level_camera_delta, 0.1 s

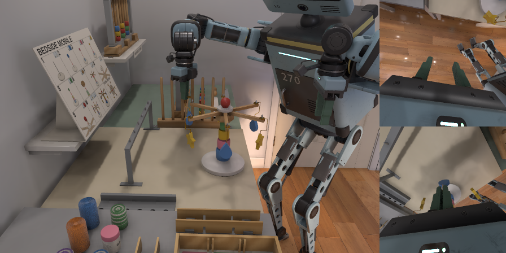R -22 398 1108, 0 100 -1, 55 1 83, 3. L 363 337 763, 0 100 1, 13 -1 99, 50. Base. Camera 653, 0 43 90, 100 1 0

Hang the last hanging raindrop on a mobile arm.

R504500496500501500497 L500500500
